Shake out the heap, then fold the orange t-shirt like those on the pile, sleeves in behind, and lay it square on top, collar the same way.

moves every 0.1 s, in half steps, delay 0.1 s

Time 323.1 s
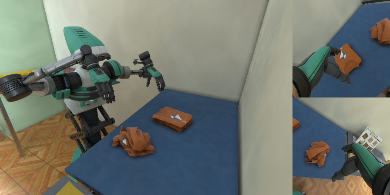C524 R453571418499600500572501431096t515488623i521606624m504606625r487607622l472604602e364553398 L514587490499600499428500570096t515512623i521394624m504394625r488393622l472396602e502583580

hold
R502500501t500506501i500494501m500494500r500494500l500496502
R505504503500502500500t500511501i500489501m500488500r500488500l500491504
R512510507500504500500t500512501i500488501m500488500r500488500
R518516508500508500500t500513500i500488500m500488500r500488500
R527522513500510500500t500512500i500489500m500488500r500488500l501495503
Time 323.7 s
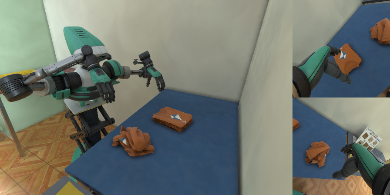C524 R454573419499600500571501429079t515500624i521593626m504594625r488594622l472596606e367553398 L514587490499600499428500570096t515512623i521394624m504394625r488393622l472396602e502583580

R535530515500514500500t500512500i500489500m500488500r500488500l501490503
R540538518500516500500t500512500i500489500m500488500r500488500l500488502
R542544519500518500500t500505500i500498500m500499500r500495500l500490501
R542546519498518499500t501520497i500490499m500495499r500496500l500493500
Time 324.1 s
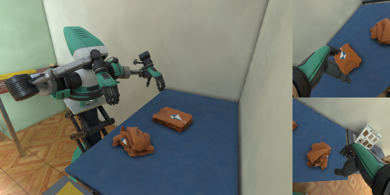C524 R460578422499600500565501424053t515513624i521580626m504581625r488581622l473586609e373553399 L514587490499600499428500570096t515512623i521394624m504394625r488393622l472396602e502583580

R540548519498518499500t500501500i500496500m500496500r500497500
R536548518501518498500t500503500i500496500m500497500l500497500
R533550516501518498500t499494501i500501500m500498500l500498500
R532550513500520500500m500499500
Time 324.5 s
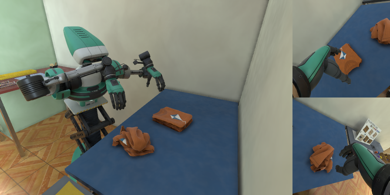C524 R468588425499600500554500416039t515521624i521574625m504576625r488576622l473579609e383555401 L514587490499600499428500570096t515512623i521394624m504394625r488393622l472396602e502583580

R529554514498520499500t500498500
R525554513498518499500
R521554512500518500500
R520554509500516500500
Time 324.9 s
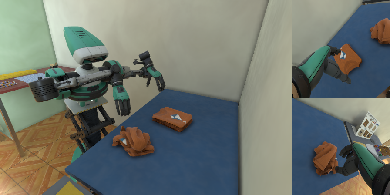C524 R475600428500600500541500409041t515519624i521575625m504575625r488576622l473578609e394559405 L514587490499600499428500570096t515512623i521394624m504394625r488393622l472396602e502583580

R518556510501514498500
R514558508501512498500
R512554507500510500500
R509546505500508500500
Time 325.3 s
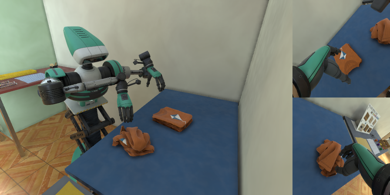C524 R478611430500600500532500405041t515519624i521575625m504575625r488576622l473578609e399564407 L514587490499600499428500570096t515512623i521394624m504394625r488393622l472396602e502583580

R507538504500506500500
R504528502500504500500
R502518501500504500500
R501508503
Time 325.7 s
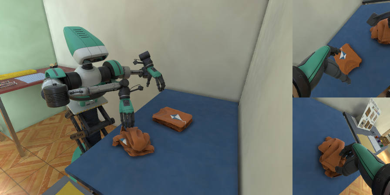C524 R479618430500600500529500404041t515519624i521575625m504575625r488576622l473578609e401566408 L514587490499600499428500570096t515512623i521394624m504394625r488393622l472396602e502583580

hold
hold
hold
R498508499
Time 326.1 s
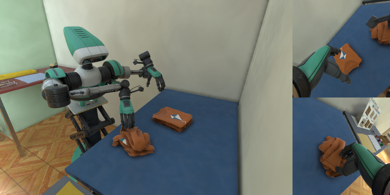C524 R480619431500600500528500404041t515519624i521575625m504575625r488576622l473578609e401566408 L514587490499600499428500570096t515512623i521394624m504394625r488393622l472396602e502583580

R500516500
R500528500
R500534500
R498538499
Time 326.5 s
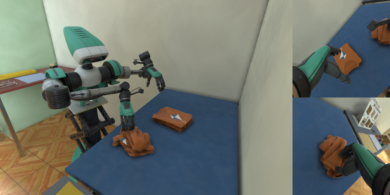C524 R480624430500600500528500404041t515519624i521575625m504575625r488576622l473578609e402569408 L514587490499600499428500570096t515512623i521394624m504394625r488393622l472396602e502583580

R500538500
R500532500
R500524500
hold
